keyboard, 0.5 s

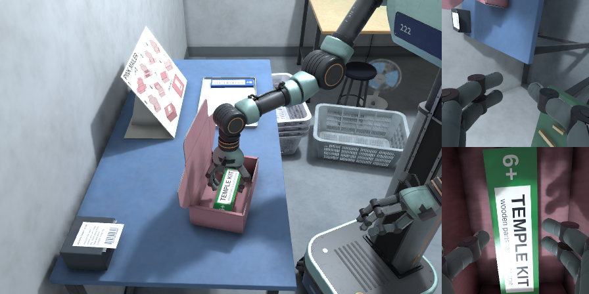R 1 821 778, -3 99 -10, -97 -1 24, 59, tips 0 -38 145, 12 38 147, -12 38 147. L 322 692 524, -76 64 -4, 64 77 3, 28, tips 0 23 146, 12 -22 147, -12 -22 147. Base. Camera 877, -2 65 76, 100 2 0

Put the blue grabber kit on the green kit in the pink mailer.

R> d24 r60 w40 k1
